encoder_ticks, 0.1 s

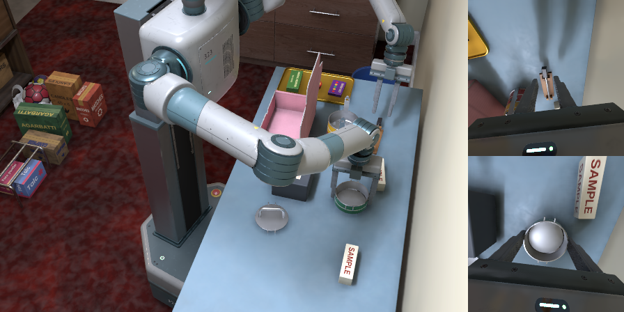R joints 92 14 -111 92 -89 69 -28, 593 -13 26, 0 0 -100, 96 27 0, 99. L joints 100 67 -118 110 -77 55 -44, 541 343 72, 7 -36 -93, 98 19 0, 40. Torso joints 736. Base. Camera 903 -1087 1325, -39 57 -72, 85 53 -4
3094,2207,780,3100,1035,2835,1731,99,3188,2813,710,3298,1169,2676,1546,40,736,0,0,2048

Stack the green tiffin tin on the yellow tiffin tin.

3105,2210,786,3108,1044,2844,1732,89,3188,2814,710,3298,1169,2676,1546,40,737,0,0,2048
